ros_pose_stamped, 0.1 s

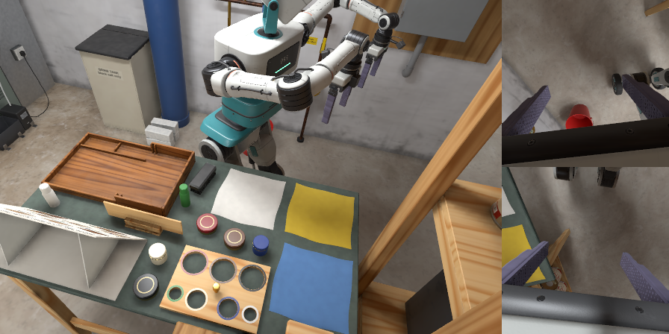R 371 33 216, 0 0 -100, 0 100 0, 128. L 341 451 152, 0 0 -100, 0 -100 0, 128. Base. Camera 668 -930 898, -38 57 -73, 79 61 7
right_pose: {position: {x: 0.3709, y: 0.0330, z: 0.2156}, orientation: {x: 0.000, y: 1.000, z: 0.000, w: 0.001}}
right_gripper: {position: 0.1280}
left_pose: {position: {x: 0.3411, y: 0.4515, z: 0.1515}, orientation: {x: 1.000, y: 0.001, z: 0.000, w: 0.000}}
left_gripper: {position: 0.1280}
base: {forward: 0.0000, left: 0.0000, turn_left: 0.000}

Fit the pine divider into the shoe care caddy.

right_pose: {position: {x: 0.3711, y: 0.0326, z: 0.2155}, orientation: {x: 0.000, y: 1.000, z: 0.000, w: 0.000}}
left_pose: {position: {x: 0.3419, y: 0.4509, z: 0.1515}, orientation: {x: 1.000, y: 0.001, z: 0.000, w: 0.000}}
base: {forward: 0.0257, left: -0.0017, turn_left: -0.110}
